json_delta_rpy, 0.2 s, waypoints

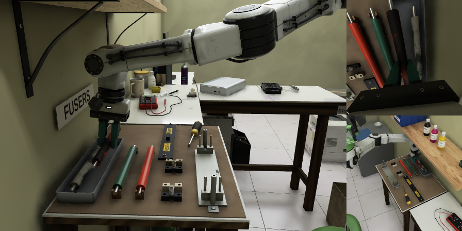R 926 160 87, 13 0 -99, 99 3 13, 21. Base. Camera 698 876 398, 7 -95 -31, -100 -7 0

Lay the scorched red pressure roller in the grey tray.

{"arm": {"position": {"x": 31.2, "y": 0.7, "z": -16.5}, "rotation": {"roll": 0.5, "pitch": -1.0, "yaw": 0.0}, "grip": 0.00}, "base": {"forward": 0.1, "left": 0.1, "turn_left": 0.0}}
